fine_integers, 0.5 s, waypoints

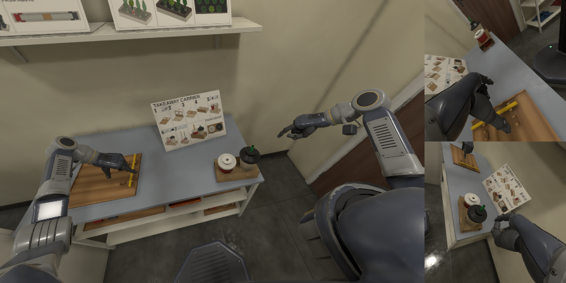R 409 -450 284, 0 0 -100, 72 69 0, 0, tips 33 78 95, 29 110 122, 6 40 64, -10 37 59, -22 37 55. L 531 315 114, 0 0 -100, 3 100 0, 71, tips 16 12 123, 15 -105 124, 6 -44 74, -10 -40 66, -21 -39 59. Base. Camera 110 -20 719, 64 -16 -75, -24 -97 0
40935,-45002,28351,-12313,-28892,27,0,3317,7768,9462,2881,10990,12155,558,4012,6359,-950,3745,5915,-2179,3729,5476,53059,31529,11355,-486,-31391,-48,7143,1612,1213,12310,1523,-10495,12396,637,-4364,7406,-965,-4031,6581,-2129,-3871,5948,0,0,0

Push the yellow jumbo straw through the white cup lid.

40941,-45007,28346,-12314,-28895,35,0,3307,7765,9534,2873,10944,12143,561,4014,6350,-953,3754,5918,-2150,3738,5509,52879,31411,9480,-486,-31391,-46,5034,1526,-266,12482,1537,-9115,12555,639,-4368,7326,-971,-4034,6582,-2109,-3861,5943,-1,-15,0
